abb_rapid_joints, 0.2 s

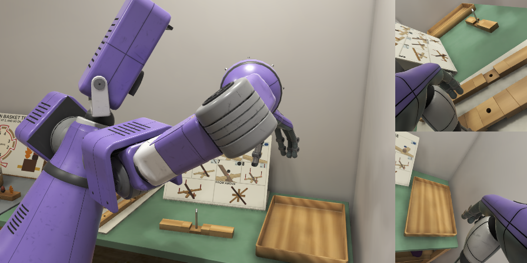R joints 30 118 19 130 99 -63 50, 405 -267 381, 0 0 -100, 100 0 0, 96, tips 15 -12 123, 21 106 124, 4 106 125, -13 107 122. L joints 66 71 -47 49 120 -79 -94, 435 533 74, 0 -1 -100, -50 86 -2, 66, tips 15 -6 125, 21 -87 125, 4 -87 125, -12 -88 122. Torso joints 442. Base. Camera -340 -862 699, 62 74 -26, 76 -65 0
T_ROB_R: MoveAbsJ [30.4,118.4,18.5,130.3,99.5,-62.7,50.2], vmax, fine, tool0;
T_ROB_R: g_MoveTo 96.0;
T_ROB_R: Set_thumb [14.9,-12.0,123.1];
T_ROB_R: Set_index [21.1,105.6,124.2];
T_ROB_R: Set_middle [4.0,106.3,125.3];
T_ROB_R: Set_ring [-12.5,106.7,121.6];
T_ROB_L: MoveAbsJ [66.3,71.3,-46.7,49.2,120.3,-78.9,-94.5], vmax, fine, tool0;
T_ROB_L: g_MoveTo 65.9;
T_ROB_L: Set_thumb [14.7,-6.3,124.7];
T_ROB_L: Set_index [21.0,-87.2,125.1];
T_ROB_L: Set_middle [4.0,-87.3,125.4];
T_ROB_L: Set_ring [-12.4,-87.9,121.6];
Set_torso [442.0];
Set_base [0.0,0.0,0.0];

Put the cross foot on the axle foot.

T_ROB_L: MoveAbsJ [67.4,69.6,-46.9,46.2,118.7,-80.0,-96.7], vmax, fine, tool0;
T_ROB_L: Set_thumb [14.9,-6.6,124.8];
T_ROB_L: Set_index [21.0,-87.5,125.9];
T_ROB_L: Set_middle [4.0,-88.0,125.3];
T_ROB_L: Set_ring [-12.4,-88.4,121.6];
Set_base [0.0,-0.1,0.0];
